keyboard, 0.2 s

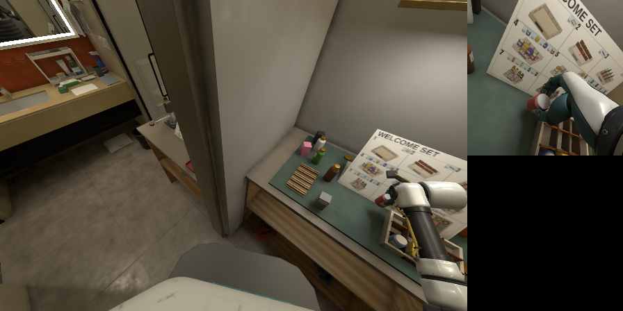R 628 590 288, -1 100 1, 72 0 69, 37, tips 15 19 124, 24 71 125, 6 71 125, -10 43 56, -22 42 51. Base. Camera 719, 0 75 66, 100 0 0

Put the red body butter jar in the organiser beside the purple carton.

> d10 r12 s1 e2 x15
